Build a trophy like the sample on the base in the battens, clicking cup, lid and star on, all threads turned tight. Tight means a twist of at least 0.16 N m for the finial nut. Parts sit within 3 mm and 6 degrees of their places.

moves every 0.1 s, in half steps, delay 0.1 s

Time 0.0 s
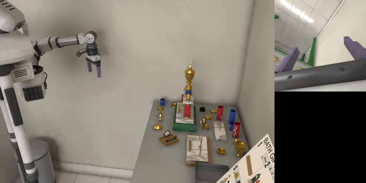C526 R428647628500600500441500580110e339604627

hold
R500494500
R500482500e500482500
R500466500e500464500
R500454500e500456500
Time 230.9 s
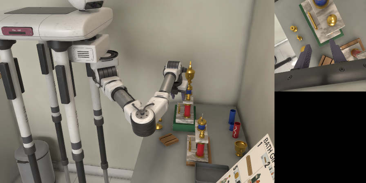C526 R548659568518590540591500458045e508629464

R454510594
R455514592
R457520591
R459534587500500500497
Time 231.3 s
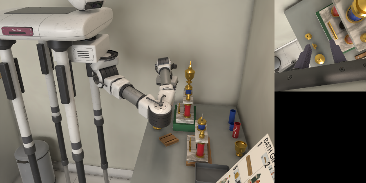C526 R538662589518590540591500458045e525628479

R462552578
R470572561e532544563
R481588541
R488594523
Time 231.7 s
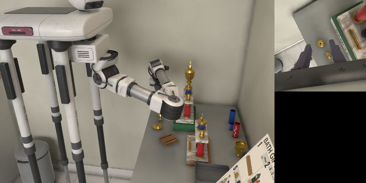C526 R531672603518590539591500458042e533632491

R495594509
R498578501
R500552500
R500526500
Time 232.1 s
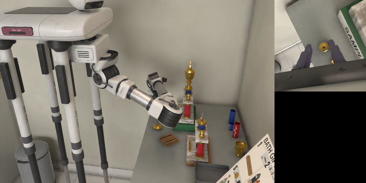C526 R529693606518590540591500458042e530644493

hold
hold
R500500500
hold
R501514497500498500500
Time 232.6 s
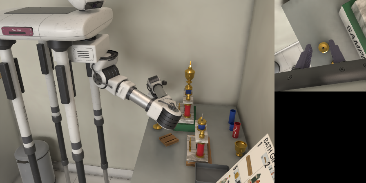C526 R529695606518590540591500458042e530644493

R503536492
R503546492
R500540496
R500526500
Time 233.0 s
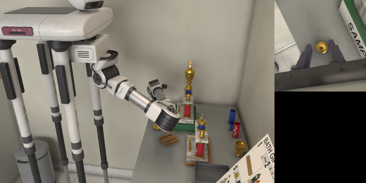C526 R530703605518590540591500458042e527647491

R500512500
hold
hold
R500498500500500500476
